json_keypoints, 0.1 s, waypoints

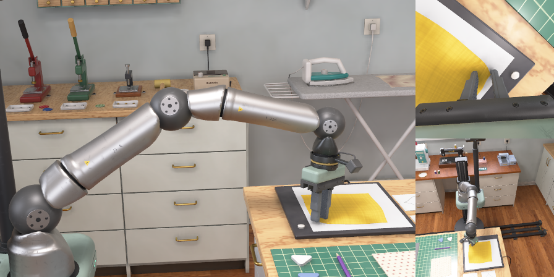R 696 31 927, -7 -6 -100, -76 -64 10, 24. Base. Camera 373 -1301 1554, 4 95 -30, 100 -5 -3
{"arm": {"points": [704.4, 38.1, 1046.7, 712.1, 44.8, 925.2, 679.0, 16.8, 929.4]}, "base": [0.0, 0.0, 0.000]}

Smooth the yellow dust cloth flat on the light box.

{"arm": {"points": [712.1, 43.3, 1044.4, 712.7, 44.2, 922.5, 679.9, 16.5, 929.9]}, "base": [0.0, -0.5, 0.000]}
